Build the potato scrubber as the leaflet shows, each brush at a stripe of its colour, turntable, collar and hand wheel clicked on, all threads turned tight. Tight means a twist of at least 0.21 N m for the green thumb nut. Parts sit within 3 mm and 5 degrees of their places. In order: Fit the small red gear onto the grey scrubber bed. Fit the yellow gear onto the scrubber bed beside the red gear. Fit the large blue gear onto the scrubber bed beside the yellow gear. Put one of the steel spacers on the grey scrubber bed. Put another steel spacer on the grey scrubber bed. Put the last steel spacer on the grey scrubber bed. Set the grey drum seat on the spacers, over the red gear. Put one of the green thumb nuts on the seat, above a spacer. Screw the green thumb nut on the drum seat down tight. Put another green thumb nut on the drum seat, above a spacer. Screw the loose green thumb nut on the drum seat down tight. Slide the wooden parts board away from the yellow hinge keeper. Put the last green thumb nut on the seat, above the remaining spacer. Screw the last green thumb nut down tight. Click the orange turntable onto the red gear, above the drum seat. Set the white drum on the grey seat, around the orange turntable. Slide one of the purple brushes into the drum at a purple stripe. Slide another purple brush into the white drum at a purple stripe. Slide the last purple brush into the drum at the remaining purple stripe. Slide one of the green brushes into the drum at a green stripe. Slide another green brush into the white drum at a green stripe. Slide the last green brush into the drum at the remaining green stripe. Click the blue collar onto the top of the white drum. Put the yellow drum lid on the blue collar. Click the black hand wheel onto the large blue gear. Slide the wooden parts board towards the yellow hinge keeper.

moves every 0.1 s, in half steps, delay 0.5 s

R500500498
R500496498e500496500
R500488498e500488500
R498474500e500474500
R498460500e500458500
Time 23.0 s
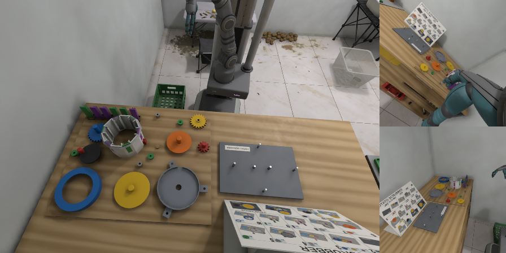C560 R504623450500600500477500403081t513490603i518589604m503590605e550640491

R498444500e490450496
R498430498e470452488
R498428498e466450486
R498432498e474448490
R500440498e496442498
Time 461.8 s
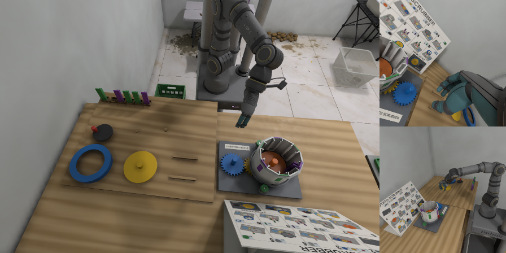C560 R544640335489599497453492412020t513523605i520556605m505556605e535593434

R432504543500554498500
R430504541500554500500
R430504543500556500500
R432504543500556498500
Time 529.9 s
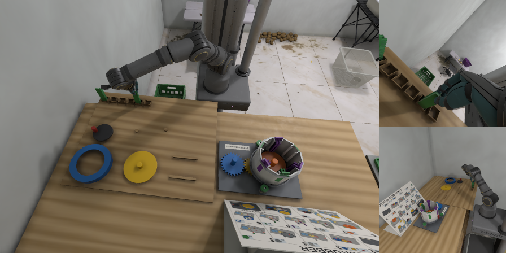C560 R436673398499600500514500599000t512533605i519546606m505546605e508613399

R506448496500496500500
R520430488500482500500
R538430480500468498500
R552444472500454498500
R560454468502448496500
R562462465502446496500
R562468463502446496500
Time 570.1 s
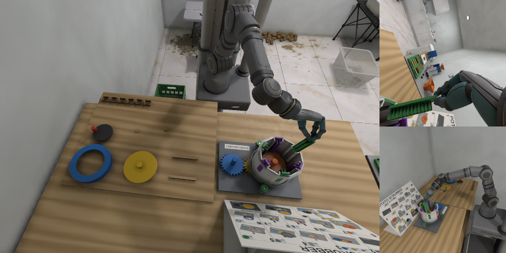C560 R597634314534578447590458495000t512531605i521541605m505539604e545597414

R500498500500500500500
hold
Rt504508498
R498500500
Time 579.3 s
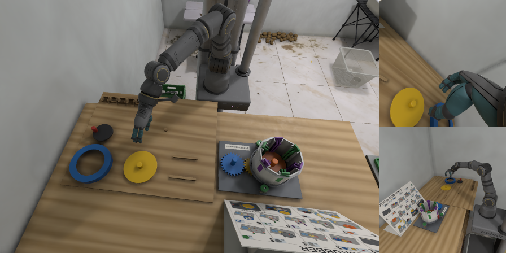C560 R457648326481597488460481410044t513511604i520567606m506567606e529597414

R378594505496544488500
R402612505496534492500
R430622503496524494500
R458614502498514498500
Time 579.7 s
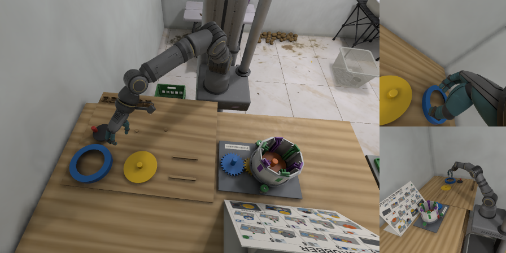C560 R435655328486599493436485424044t513511604i520567606m506567606e521606400

R480592500498508500500
R492560502
hold
R500512500
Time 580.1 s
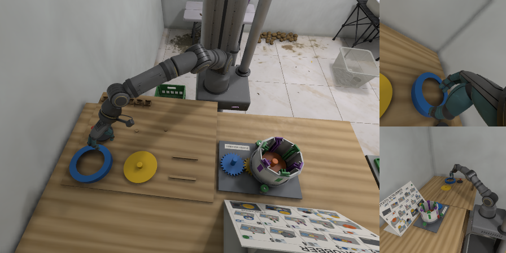C560 R417670329491599494420489441044t513511604i520567606m506567606e508621391

hold
hold
hold
hold
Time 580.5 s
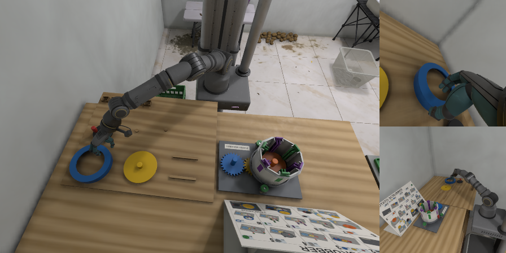C560 R413684329491599494417489445044t513511604i520567606m506567606e504628388

hold
hold
R502500500
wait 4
R502516498
R502532498500500498500
R502546498
R500546500
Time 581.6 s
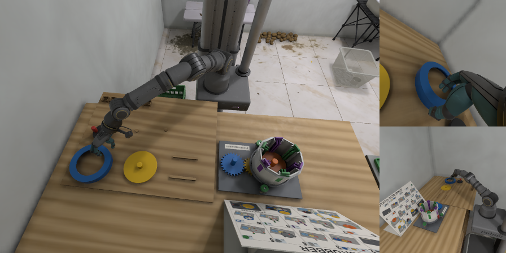C560 R413685329491599494417489445044t513511604i520567606m506567606e504628388

R500534500
hold
hold
hold
hold
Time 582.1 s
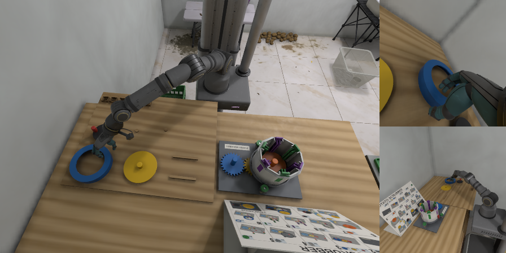C560 R413690329492599494417490445044t513511604i520567606m506567606e503630388

Rt500503500i500497500m500496500
Rt500506500i500495500m500494500
Ri500495500
Rt500505500i500494500m500494500
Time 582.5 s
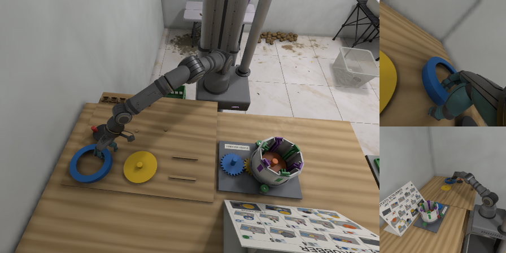C560 R413693329492599494417490445044t513511604i520567606m506567606e503630387

Rt500504500i500494500m500494500
Rt500504500i500494500m500494500
Rt500504500i500494500m500494500
Rt500504500i500494500m500494500
Rt500505500i500494500m500494500
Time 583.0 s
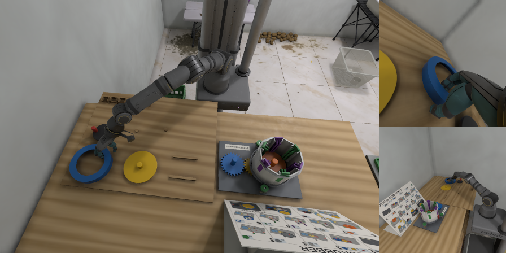C560 R413693329492599494417490445034t513516605i520563606m506562606e503630387

Rt500505500i500494500m500494500
Rt500500499i500499500m500494500
Ri500499499m500494499
Rt500505499i500495499m499498499
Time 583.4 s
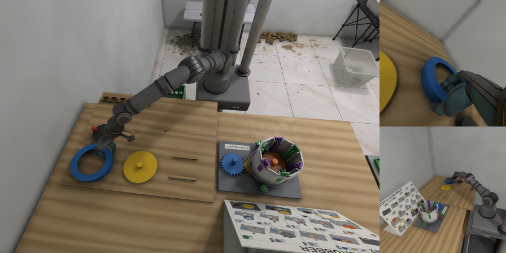C560 R413693329492599494417490445023t513520605i520556606m506555606e503630387

Rt501512498i499492498m499497498
Rt502519496i499491498m499495497
Rt502520495i498490497m500493497
Rm500493497
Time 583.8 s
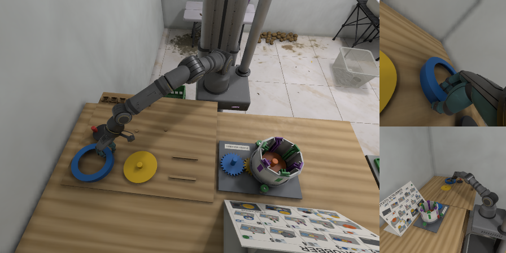C560 R413693329492599494417490445018t513521604i520553606m506548606e503630387

Ri498490497
hold
Rm499497499
R500500500t503515495m499496498
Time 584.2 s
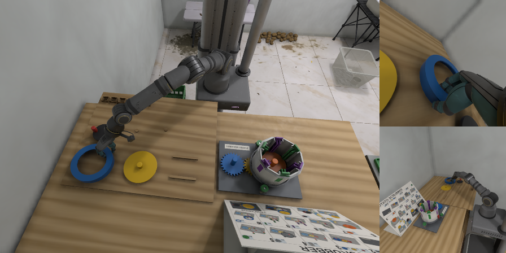C560 R413693329492599494417490445010t512526604i520550605m505546604e503631387

hold
hold
hold
hold
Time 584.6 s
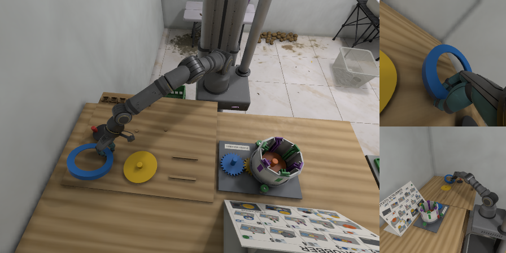C560 R413693329492599494417490445004t512528604i519546604m506543604e503631387

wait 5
R502496502502500496500
R506492504506500492500
R508490506508500488500
R510488508510500488500t503516494m500497499
R510488508510500486500
R510486510510500486500
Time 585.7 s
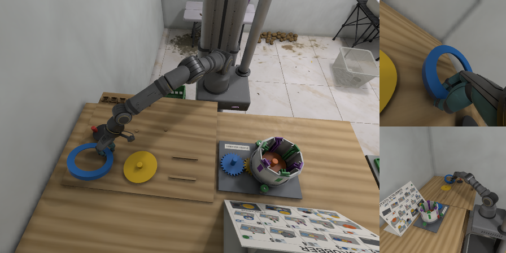C560 R413693329492599494417490445004t512528604i519546604m505543603e503631387

R512486510510500486500
R512486510510500486500
R514488510510500486500
R514488512510500486500
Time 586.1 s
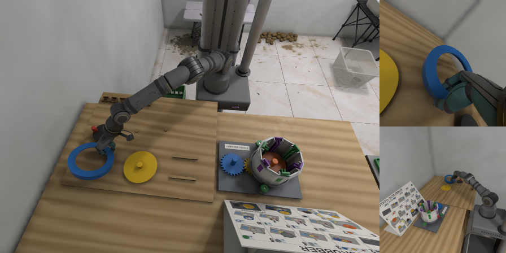C560 R415692330498600498417497444004t512528604i519546604m505543604e502632387

R514488512510500486500
R516486512508500486500
R516486514508500486500
R518486514508500486500
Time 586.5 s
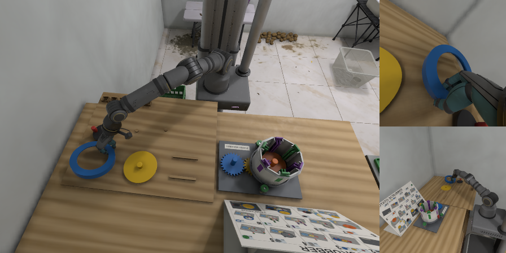C560 R416690331504600503417505444004t512528604i519546605m505544604e501633388

R518486516510500486500
R520486516510500486500
R520486516510500488500
R520488516508500488500
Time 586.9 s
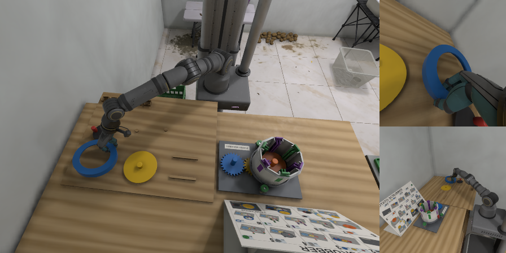C560 R419688333512599508418514445004t512528604i519546605m505544604e499634389

R514490512
hold
R504496502
hold
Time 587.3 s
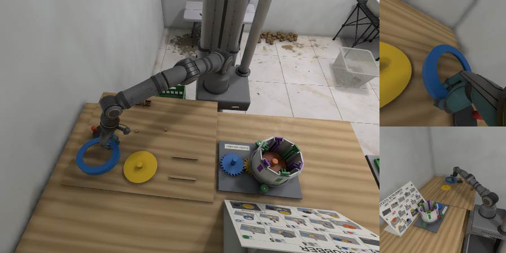C560 R422686336519597513419523446004t512528604i519546605m505544604e498635389

hold
hold
R516478498500496500500
R536456496500490500500
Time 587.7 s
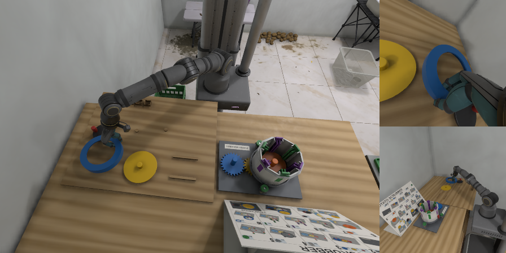C560 R424685338524596516420529447004t512528604i519546605m505544604e498634390

R572438493500480500500
R606436491502472502500
R634440489502464502500e610394509
R650446489502460502500
R654450489502458502500
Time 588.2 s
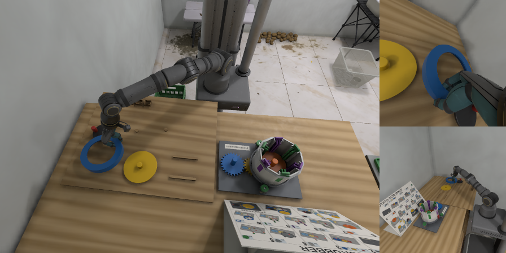C560 R425684338524596516421529446004t512528604i519546605m505544604e499632390

R656454489502458500500
R656456489502458500500
R658458489504458500500
R658458487502458502500
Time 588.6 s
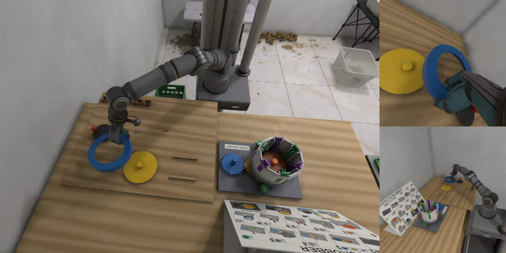C560 R438675336522596519427529438004t512528604i519546605m505544604e509620390

R658460487502456502500
R658460487502456502500
R658462489502456502500
R658462489502458502500
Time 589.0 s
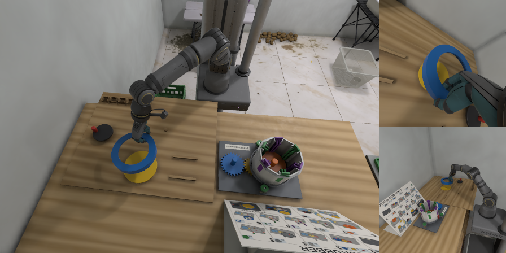C560 R461668335516596524442529423004t512528604i519546605m505544604e525607396

R658464489502458502500
R658464487502458500500
R658466487500456500500
R658466487500456500500
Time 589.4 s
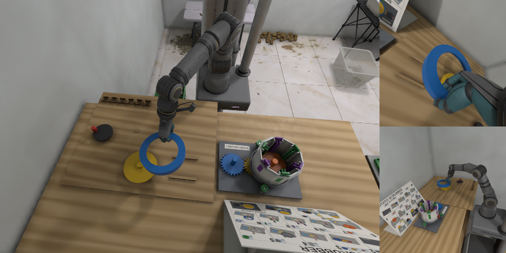C560 R485662333509596528461529413004t512528604i519546605m505544604e534600406

R658468489500456502500t504516494i499495499m500497500
R658470489500458502500
R658470489500458502500
R658474489500458502500
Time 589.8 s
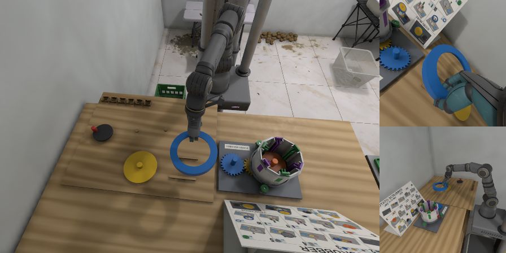C560 R512656331500595530483530406004t512528604i519546605m505544604e539596416

R658476489500456502500t503516494i499492497m499497498
R656484491500458500500
R648492491500460500500
R620508493500468500500
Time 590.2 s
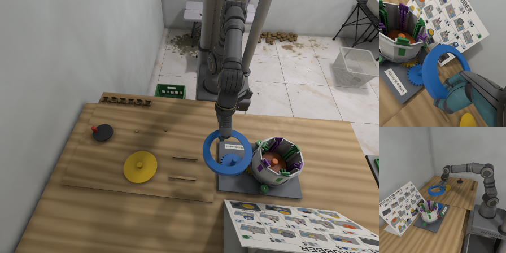C560 R536651329492595530505530405005t512529604i520548606m506544605e542595418

R586522495500476500500i499495498
R548524496
hold
hold
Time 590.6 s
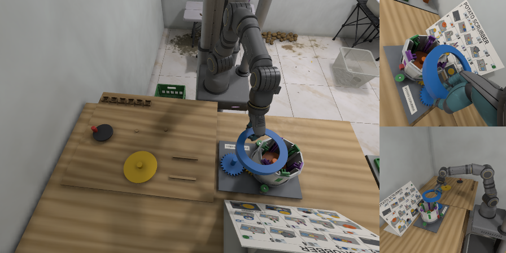C560 R556648328485595527523530408004t512529604i520547605m505544605e545596416

hold
hold
R498498500
hold
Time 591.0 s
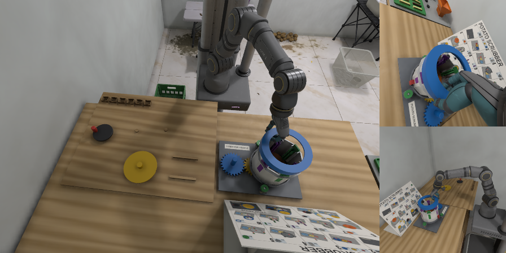C560 R573650327480595525537531412004t512529604i520547605m505544605e549598412

R496498500
hold
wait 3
R498500498
R498504496
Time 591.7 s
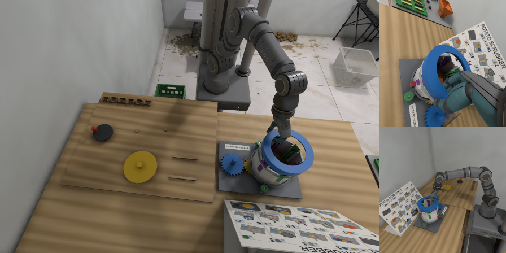C560 R574651327480595525537531413004t512529604i520547605m505544605e549598412

R496508494
R496512494502500498500
R498514494
R498514496504500500500
R500514498
R500516498504500502500
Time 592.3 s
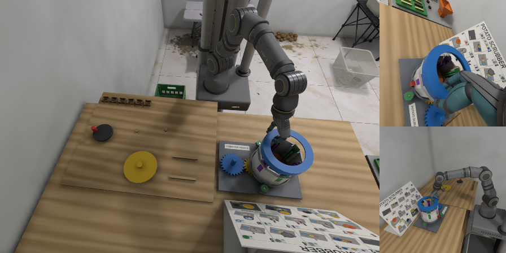C560 R573652326480595525537531413004t512529604i520547605m505544605e549598412

R498514500e512502494
R498514502
R496512504
R496512504498500498500
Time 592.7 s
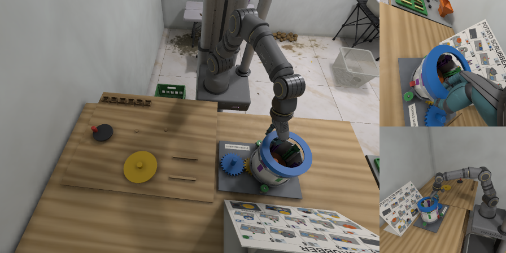C560 R573654326481595526538531413004t512529604i520547605m505544605e549598411

R498498500500500500500
Ri499494498m500499500
hold
hold
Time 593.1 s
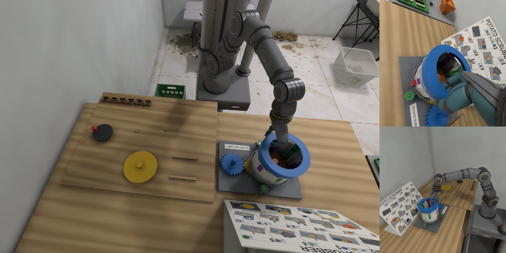C560 R573656326480594528537533413004t512529604i520547605m505544604e551599410

hold
hold
R498500498t502513496i499495499
Rt501505499i499498500m500499500
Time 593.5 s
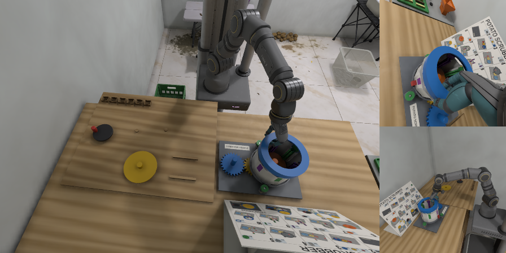C560 R573656326480594527537533413004t513529604i520547605m505544604e551599410

Rt500499500i500500499m500501500
Rt500499500i500501499
Rt500499499i500501499m500503500
Rt501498499i500502500m500504500
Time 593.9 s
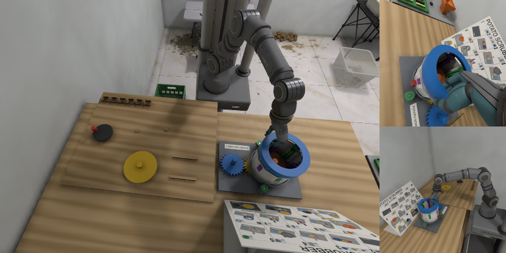C560 R573656326480594528537533413004t512529604i520547605m505544604e551599410

Rt501495500i500506501m500508501
Rt501490500i500512500m500518501
Rt500485501i500516500m500526501
Rt500488500i500514500m500528500
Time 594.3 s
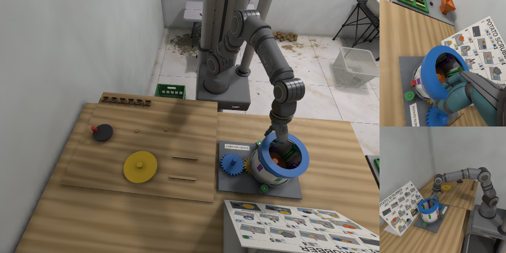C560 R573656326480594528537533413007t512527604i520548605m505544604e551599410

Rt500493500m500526500
Rm500507501
Rm500495501
Rm500491502
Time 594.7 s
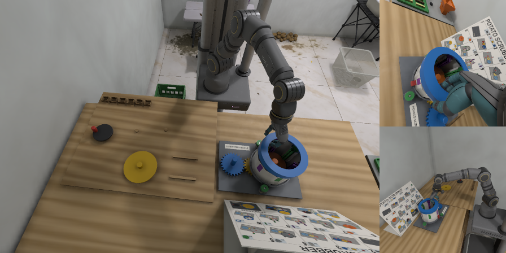C560 R573656326480594527537533413021t513520604i520556605m505552603e551599410

Rm500493501
hold
hold
hold
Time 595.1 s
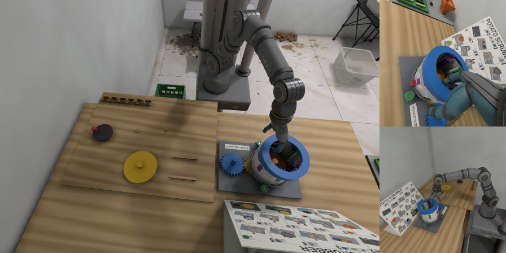C560 R573656326480594527537533413049t513511604i521567605m505577603e551599410

R504492498
R508484496
R510478496
R506474498
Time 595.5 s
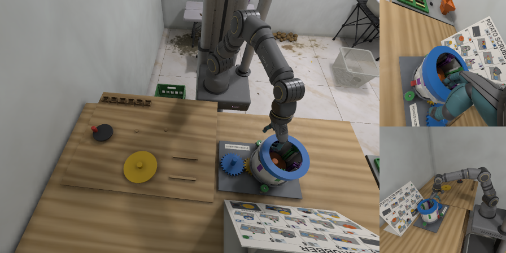C560 R573656326480594527537533413044t513511604i521568605m505568605e551599410

R500480500
R496488504
R494494506
R494498508
R492498508
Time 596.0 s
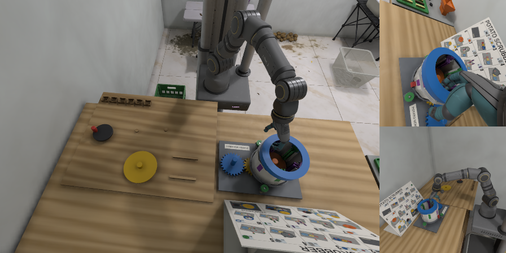C560 R574654325480594527537533413044t513511604i521568605m505568605e551599410

R492500508
R492500508i499499500
R492500508m500497499
hold
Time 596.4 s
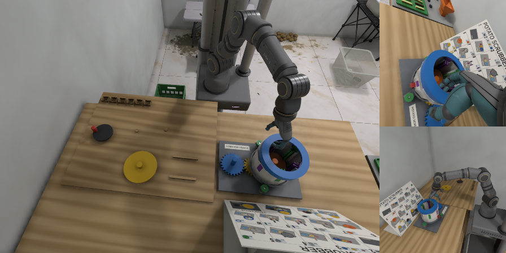C560 R574652326480594527537533413045t513511604i521568605m505569605e551599410

R494500504m500496499
Ri500498500m500496500
hold
Ri500498500m500496500
